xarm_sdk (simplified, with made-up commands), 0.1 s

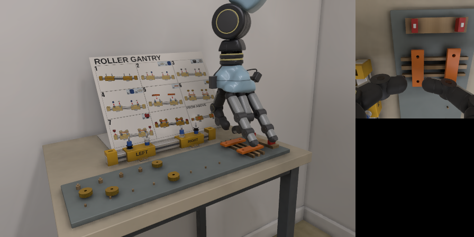R 600 -424 55, 0 0 -100, -58 81 0, 21, tips 0 -23 158, 30 121 161, 0 21 160, -30 123 159. Camera 618 261 272, 18 -95 -26, -98 -17 -5
arm.set_servo_cartesian([600.4, -423.5, 55.3, -179.9, 0.2, -144.2])
arm.set_gripper_position(116)
arm.move_thumb(0.0, -23.3, 157.7)
arm.move_index(30.3, 120.6, 160.7)
arm.move_middle(0.0, 20.8, 160.2)
arm.move_ring(-30.3, 122.5, 159.0)

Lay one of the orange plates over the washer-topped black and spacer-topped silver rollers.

arm.set_servo_cartesian([592.1, -421.6, 44.1, -180.3, 0.1, -140.7])
arm.move_thumb(0.0, -22.5, 157.7)
arm.move_index(30.3, 124.7, 156.7)
arm.move_middle(0.0, 21.1, 160.1)
arm.move_ring(-30.3, 124.7, 156.7)
